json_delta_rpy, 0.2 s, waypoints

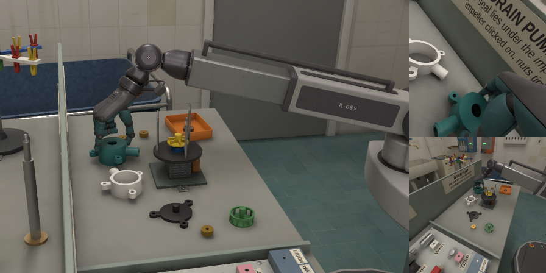R 831 17 44, 0 1 -100, 88 47 0, 40, tips 15 7 122, 15 89 122, 7 36 86, -9 31 79, -18 32 70. Base. Camera 734 1309 667, -9 -90 -42, -100 8 4

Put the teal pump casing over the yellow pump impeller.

{"arm": {"position": {"x": 0.1, "y": 0.1, "z": -0.1}, "grip": 0.27, "thumb": {"thumb_x": 0.5, "thumb_y": 10.8, "thumb_z": -0.5}, "index": {"index_x": 0.5, "index_y": -15.3, "index_z": 1.0}, "middle": {"middle_x": 0.0, "middle_y": -0.5, "middle_z": -2.5}, "ring": {"ring_x": 0.5, "ring_y": -0.5, "ring_z": -3.0}, "little": {"little_x": 1.0, "little_y": -0.5, "little_z": -2.5}}, "base": {"forward": 0.1, "left": 0.1, "turn_left": 0.0}}
